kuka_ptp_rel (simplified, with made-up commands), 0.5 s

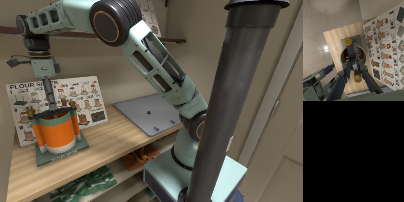R joints -60 39 -41 68 25 82 112, 490 350 232, 0 0 -100, 100 0 0, 20. Torso joints 346. Base. Camera -167 374 499, 70 -59 -40, -63 -78 6

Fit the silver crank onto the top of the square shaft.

PTP_REL {A1 -0.23, A2 0.15, A3 0.18, A4 1.13, A5 0.08, A6 -1.22, A7 -0.12}
GRIP(1.1)
